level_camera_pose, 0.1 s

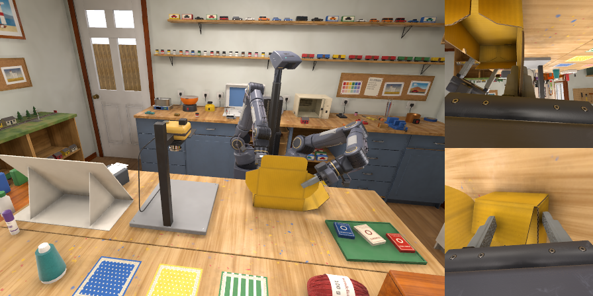R 190 548 924, -6 87 -50, 10 50 86, 75. L 354 494 802, -81 59 3, -11 -10 -99, 2. Base. Camera 627, 1 39 92, 100 -3 0
R547637481494587450510550586075 L588624451419559503489490401002 B500500500

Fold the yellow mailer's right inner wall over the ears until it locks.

R551640480494586450510550586075 L588623451418558504489490401000
